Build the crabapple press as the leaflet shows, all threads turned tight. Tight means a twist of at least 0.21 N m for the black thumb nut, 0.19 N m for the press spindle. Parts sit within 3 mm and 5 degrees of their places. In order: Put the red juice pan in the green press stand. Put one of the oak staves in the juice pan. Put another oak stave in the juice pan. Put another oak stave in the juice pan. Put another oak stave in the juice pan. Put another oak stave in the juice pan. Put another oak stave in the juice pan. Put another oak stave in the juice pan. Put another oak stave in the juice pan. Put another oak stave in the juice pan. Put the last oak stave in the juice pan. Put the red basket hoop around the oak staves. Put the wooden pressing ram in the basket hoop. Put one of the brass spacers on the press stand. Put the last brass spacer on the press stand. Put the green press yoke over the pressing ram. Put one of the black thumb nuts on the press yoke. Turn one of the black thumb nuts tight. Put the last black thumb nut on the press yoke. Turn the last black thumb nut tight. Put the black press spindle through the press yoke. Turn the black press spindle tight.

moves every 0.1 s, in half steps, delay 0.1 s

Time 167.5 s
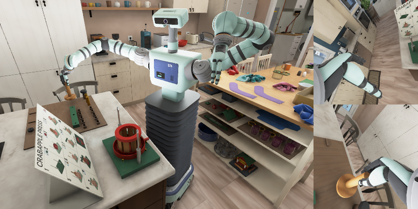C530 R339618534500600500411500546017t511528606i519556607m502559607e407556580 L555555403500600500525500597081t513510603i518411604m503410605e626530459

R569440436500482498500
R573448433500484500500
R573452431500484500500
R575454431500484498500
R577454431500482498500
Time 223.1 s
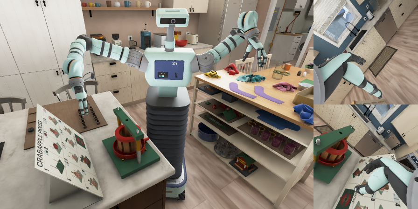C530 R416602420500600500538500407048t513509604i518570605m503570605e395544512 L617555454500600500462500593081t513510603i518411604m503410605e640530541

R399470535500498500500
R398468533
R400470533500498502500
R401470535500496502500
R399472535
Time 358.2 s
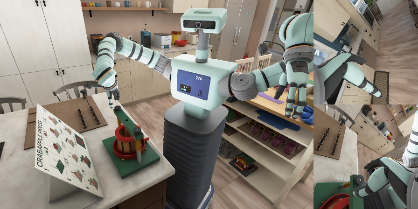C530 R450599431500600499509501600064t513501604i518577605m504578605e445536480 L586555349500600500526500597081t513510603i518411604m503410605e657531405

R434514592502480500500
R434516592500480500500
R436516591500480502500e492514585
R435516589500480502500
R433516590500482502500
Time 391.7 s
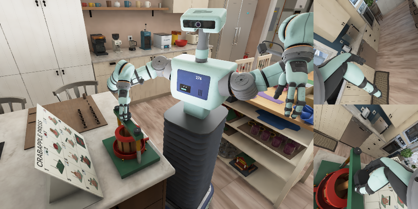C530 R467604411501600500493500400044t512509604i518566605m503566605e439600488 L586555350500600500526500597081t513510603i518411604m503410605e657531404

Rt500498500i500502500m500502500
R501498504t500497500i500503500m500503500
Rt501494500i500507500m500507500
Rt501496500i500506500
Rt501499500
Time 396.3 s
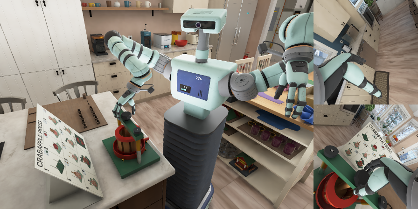C530 R467604411500600500417500444058t513503604i518575606m503575606e445535481 L586555349500600500526500597081t513510603i518411604m503410605e657531404

Ri500490500
Rt500505500i500496500m500495500
Rt500505500i500496500m500495500
Ri500500499m500495500
Rt501512499i499491499m500496499
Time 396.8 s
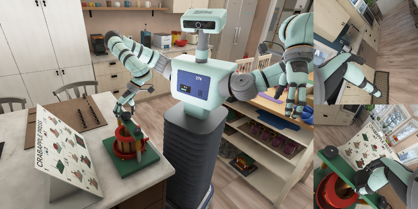C530 R467604411500600500417500444048t513508604i518568606m503569606e445535481 L586555350500600500526500597081t513510603i518411604m503410605e657531404

Rt502531493i499480496m500491497
Rt505546483i499469491m501485495
R499496504498530500500t505546481i499470490
R499496504498572500500i499468490m501484496
R500496502500596500500t504540486i499472492m500486497
R500496502500602502500t502533491i501477495m500489498
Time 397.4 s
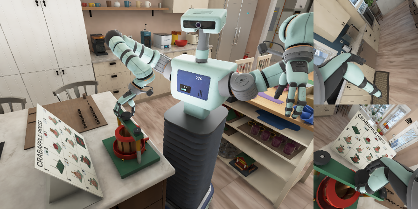C530 R467604411501600499403501476042t513511604i515566605m503566605e448533476 L587555350500600500526500597081t513510603i518411604m503410605e657531404

R501496504500602502500t501525494i502482496m501492498
R501496504500604500500t500517497i501487498m501494498e524518445
R501498504500602500500t500512499i500490499m500495499
R501496504500602500500t501509499i500492499m500496499
R503496504500602500500t502507500i500494500m500497500
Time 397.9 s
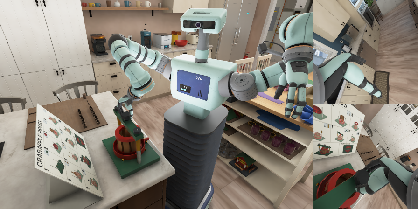C530 R467604411500600500426500567044t511510604i518567605m503567605e456536459 L586555349500600500526500597081t513510603i518411604m503410605e657531404

R502496502500602500500
R502498502500602500500t502514499i499489499m500495499e482546491
R500498502500600500500t502523495i499482496m500490497
R500498502500600500500t503534490i498474493m500486496
R500498502500602500500t502533491i499475494m500487497e455570529
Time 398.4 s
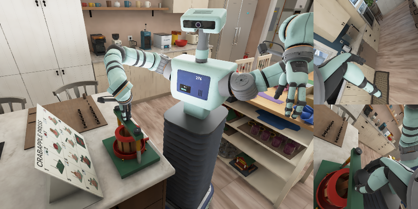C530 R467604411500600500514500599043t513511605i519567606m503567605e453546456 L586555350500600500526500597081t513510603i518411604m503410605e657531405

R500498502500602500500t502530492i499477494m500488497
R500498502500602500500t501527494i499480496m501490498
R500498502500602502500t501521496i498484497m501492498e459590552
R500498502500602502500t501515498i498488498m501494499
R500498502500602500500t501511498i499490498m500496499
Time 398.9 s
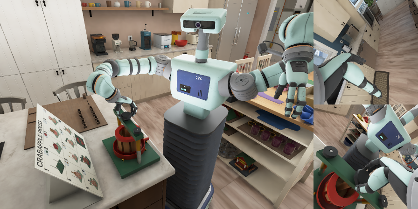C530 R467604411499600500590501545043t513511605i518567606m503567605e441568467 L586555350500600500526500597081t513510603i518411604m503410605e657531404

R500498502500602500500t501508499i499492499m500497499
R500498502500604500500
R500498502500604500500t501515498i499488498m500494499
R500498502498602500500t502525495i499482497m500491499e497552558
R500498502498602500500t504537489i499474493m500487497
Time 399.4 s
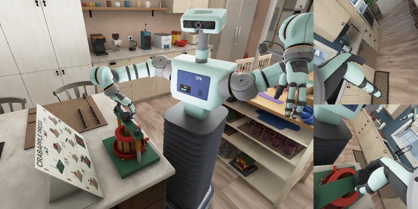C530 R467604411500600501591501460044t513510604i518567605m503567605e436586484 L586555349500600500526500597081t513510603i518411604m503410605e657531404

R500498502500602500500
R500498502500602500500t503534490i499476494m501488497
R503498504500600502500t503529493i498479496m501490498e501514508
R502500502501594504500t503522495i498484497m501493498e522558463
R502498502500572500500t503514498i498488498m501495499e533574447
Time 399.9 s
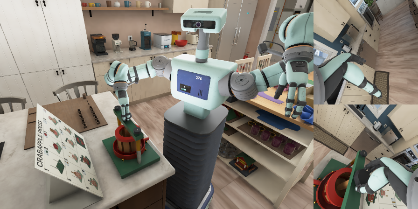C530 R467604411500600501511501401043t512511604i519567606m503566605e436593493 L586555350500600500526500597081t513510603i518411604m503410605e657531404

R502498502500536498500t502511499i499491499m500496499
R502498502500510500500t502509499i499493499m500497499
R503498504t502508500m500498500
Rt502513499i499491499m501497500
Rt501506500i500495500m500498500
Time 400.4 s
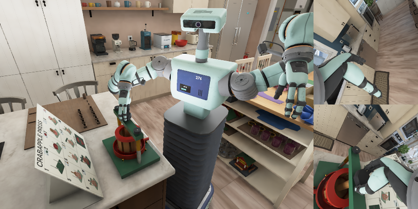C530 R467604411501600500486500401044t513510605i518567605m503567606e440602487 L586555350500600500526500597081t513510603i518411604m503410605e657531404

Rt500499500i500499500m500499500
Ri500501500m500501500
Rt500498500i500501500
Rt500498500i500502500m500502500
Rt500497500i500503500m500503500
Rt500495500i500507500m500508500
Rt500496500i500505500m500506500
Rt500498500
hold
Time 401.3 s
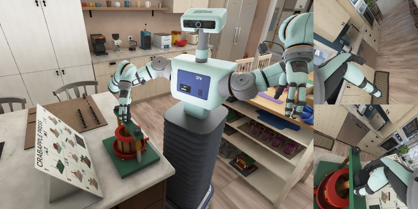C530 R467604411500600500486500401057t512504605i518574606m503574606e440602487 L586555350500600500526500597081t513510603i518411604m503410605e657531404

R500496502500478500500
R500498502500436500500
R500498502500408500500e506516499
R499498504500402500500
R498496502500402498500
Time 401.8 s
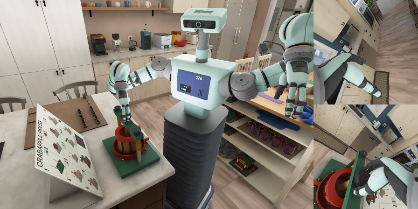C530 R468604411500600501527501404058t512503605i518574606m503575606e440605487 L586555350500600500526500597081t513510603i518411604m503410605e657531404

R500496502500400498500
R502496502498400500500
R500496502498400500500e494442458
R500496502500400500500
R500498502500400500500
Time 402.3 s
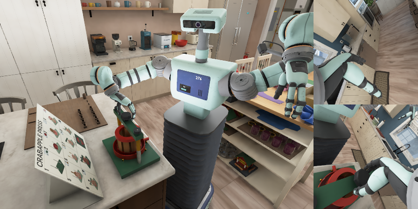C530 R467604411500600500590500456058t512503605i518574606m503575606e438594480 L586555350500600500526500597081t513510603i518411604m503410605e657531404

R500498502498400500500
R500496502498400500500
R500496502498400500500
R503496504500400500500
R503496504500400500500
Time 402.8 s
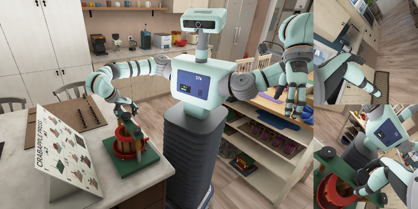C530 R467604411500600500583500556058t512503605i518574606m503575606e441570466 L586555349500600500526500597081t513510603i518411604m503410605e657531404

R501498504498400500500
R499498504498400500500
R499498504500400500500
R499498504500422500500
R499498504500462500500
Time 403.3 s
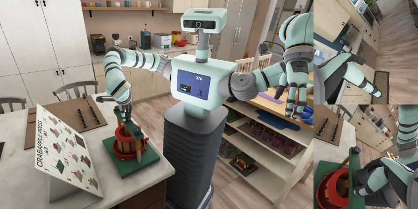C530 R467604411500600500503500600058t512503605i518574606m503575606e453547456 L587555349500600500526500597081t513510603i518411604m503410605e657531404

hold
R498498502
hold
Rt501505500i500496500m500494500
Rt501511500i500490500m500489500
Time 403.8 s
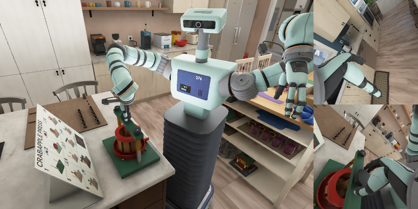C530 R467604411500600500486500599058t512503605i518574606m503575606e454545455 L586555349500600500526500597081t513510603i518411604m503410605e657531404

Rt500501500i500501500m500499500
Rt501513499i499493499m501496499
Rt502528494i499482497m501492498
Rt504545483i499469492m501484495
Rt505546481i499469491m500484495
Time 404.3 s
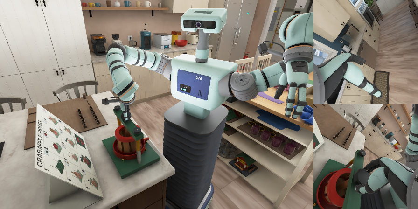C530 R467604411500600500486500599044t513512605i518568605m504568605e454545455 L587555349500600500526500597081t513510603i518411604m503410605e657531404

Rt506546479i499467489m500481494
R499498504500522500500t506546479i499466489
R499498504500560500500t505543482i500469491m501482496e485524507
R499498504500588500500t504537486i500473493m501485496
R501498504500596500500t502530491i500478496m501488498
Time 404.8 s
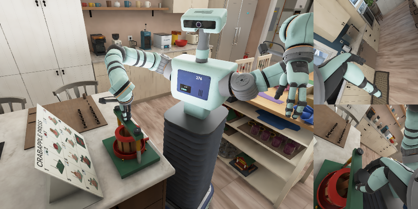C530 R467604411499600500507500600042t513513605i517568605m502567605e453547456 L587555349500600500526500597081t513510603i518411604m503410605e657531404

R499500504500598500500t502523494i499484497m501491498
R499500504500596500500t501515497i499489498m501494499
R501500504500596500500t501511498i499492499m501495499
R501500504500596500500t502510499i499493499m500496499e464566558
R500500502498596500500t502516498i499490499m500494499
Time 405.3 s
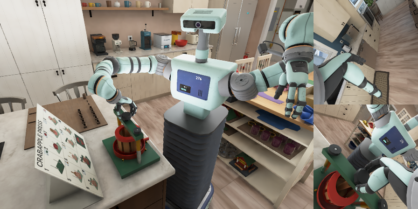C530 R467604411499600501583500555044t512511604i519568605m503567605e441565466 L586555350500600500526500597081t513510603i518411604m503410605e657531405

R500500502498598500500t503528494i499483497m500491498
R500500502500598498500t505542485i499473493m501486496
R500500502500596498500t506548479i498468490m501483495
R501500504498598500500t507548478i498468490m501482495
R503500504498598502500t507547479e493534560
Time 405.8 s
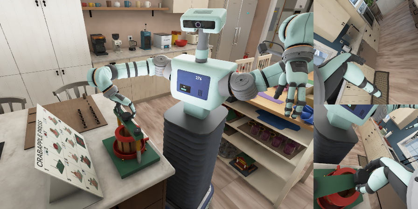C530 R467605411500600501595500467042t512512604i518567605m503566605e435580484 L586555350500600500526500597081t513510603i518411604m503410605e657531404

R502500502500596500500t507543483i500471492m501484496e498534545
R500500500500596500500t509537488i500476494m501486497
R500498498498576500500t511530492i499481496m500489498
R498498498498538500500t514522496i498487498m499491498
Rt517515499i496492499m499493499
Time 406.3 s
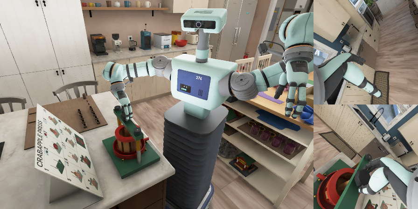C530 R468604411500600500539500408041t502513603i521565605m504567605e434586496 L587555350500600500526500597081t513510603i518411604m503410605e657531404

Rt515511499i496494499m500495499
Rt512509500i497495500m500497500
Rt504505500i499497500m500499500
Rt497501500i502499500m500501500
Rt496500500i502500500m500501500
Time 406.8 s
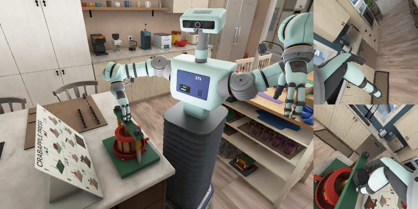C530 R466605411501600500534500406043t509511604i518568605m503566605e434585497 L586555349500600500526500597081t513510603i518411604m503410605e657531404

Rt498499500i502501500m500502500
Rt499499500i501501500m500502500
Rt500498500i501502500m500503500
Rt503491499i499508500m500508500
Rt506491500i498509500m500509500
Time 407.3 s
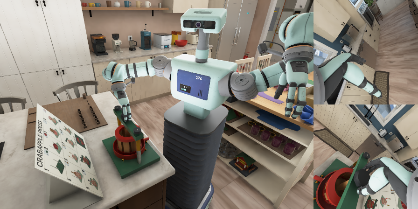C530 R467605411500600500534500406047t505509604i520569605m503569606e434585496 L586555350500600500526500597081t513510603i518411604m503410605e657531404

Rt506494500i498505500m500505500
Rt505499501
Ri499499500
hold
Rt501501500
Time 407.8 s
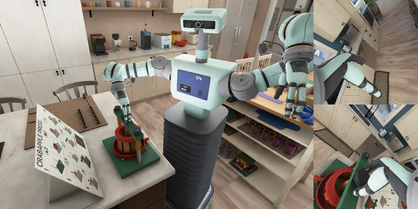C530 R467605411500600500534500406061t512503605i518576606m503576606e434585496 L586555350500600500526500597081t513510603i518411604m503410605e657531404

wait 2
R500480502
R503462506
R513444514
R526434528
R544442549
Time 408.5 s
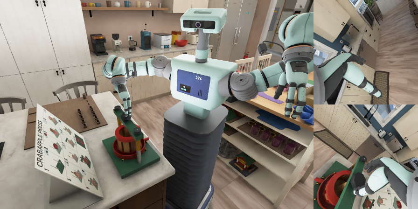C530 R469596413500600500534500406060t512503605i518576606m503576606e433582496 L586555349500600500526500597081t513510603i518411604m503410605e657531404

R559456566
R560466570
R553472563
R539480548e500508500
R528486531e501526482
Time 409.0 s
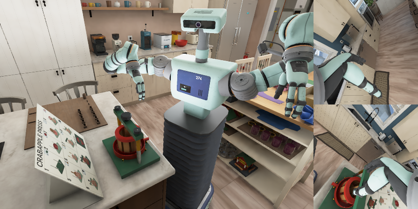C530 R483586429500600500534500406060t512503605i518576606m503576606e433575501 L586555350500600500526500597081t513510603i518411604m503410605e657531404

R515492515e501518484
Re500508492
hold
hold
hold
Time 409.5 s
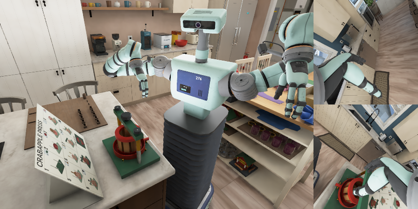C530 R485585431500600500534500406060t512503605i518576606m503576606e433579498 L586555349500600500526500597081t513510603i518411604m503410605e657531404

hold
hold
hold
hold
hold
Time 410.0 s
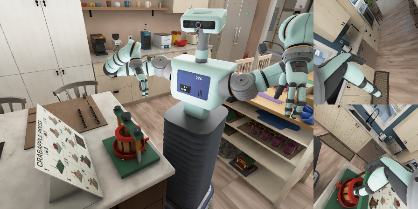C530 R485585431500600500534500406060t512503605i518576606m503576606e433578498 L586555350500600500526500597081t513510603i518411604m503410605e657531404

hold
hold
hold
hold
hold
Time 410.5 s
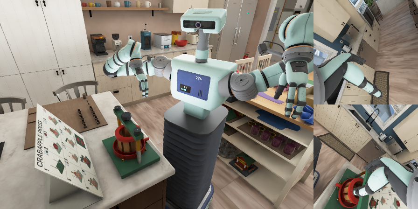C530 R486585431500600500534500406060t512503605i518576606m503576606e433578498 L586555350500600500526500597081t513510603i518411604m503410605e657531404

done
